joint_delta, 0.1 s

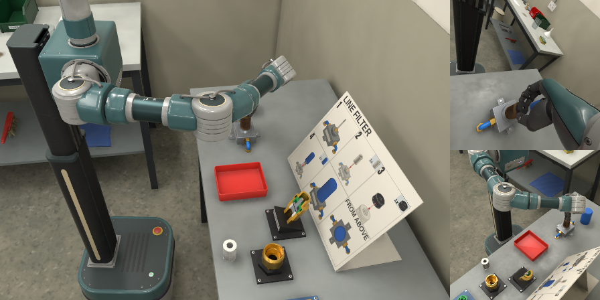R joints 91 13 -98 70 -49 79 92, 504 89 118, 0 1 -100, -74 67 0, 20, tips 15 28 124, 25 63 125, 6 63 125, -10 40 62, -21 39 56. Torso joints 732. Base. Camera 425 -958 968, 1 71 -70, 100 0 1

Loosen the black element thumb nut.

R494403501376481685263485t503528490i497486495m500486494r500501497l500500498 B500500500
